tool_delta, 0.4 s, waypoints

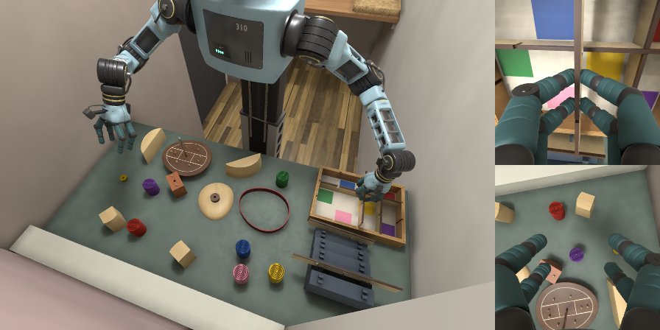R -442 595 508, -24 87 -44, -88 0 48, 63, tips 19 -40 131, 19 40 131, -19 40 131, -19 -40 131. L 418 831 433, -9 100 2, 94 9 -32, 0, tips 19 8 130, 19 -7 131, -19 -7 131, -19 8 131. Base. Camera 1769, -2 82 57, 100 3 0

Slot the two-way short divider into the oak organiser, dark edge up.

R500500500500500500501t500500500i500500500m500500500r500500500 L500501511499500500500t500476485i500537469m500537470r500462470 B501501500
